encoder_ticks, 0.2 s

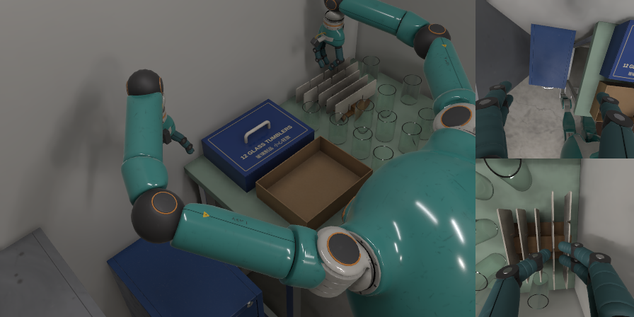R joints 94 74 -58 63 89 -93 14, 610 -446 935, 8 1 -100, 99 -7 8, 12, tips 0 -15 145, 12 14 147, -12 14 147. L joints 132 72 -89 84 -67 98 -49, 540 254 1075, 0 0 -100, 0 -100 0, 126, tips 0 75 145, 12 -74 147, -12 -74 147. Torso joints 412. Base. Camera -235 689 1968, 53 -45 -72, -70 -70 -8
3115,2891,1386,2762,3062,992,2212,12,0,-15,145,12,14,147,-12,14,147,3552,2865,1031,3006,1286,3163,1489,126,0,75,145,12,-74,147,-12,-74,147,412,0,0,2048

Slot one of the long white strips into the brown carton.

3097,2876,1383,2736,3049,1019,2216,11,0,-14,145,12,14,146,-12,14,146,3552,2865,1031,3007,1286,3163,1489,126,0,75,145,12,-74,147,-12,-74,147,412,0,0,2048
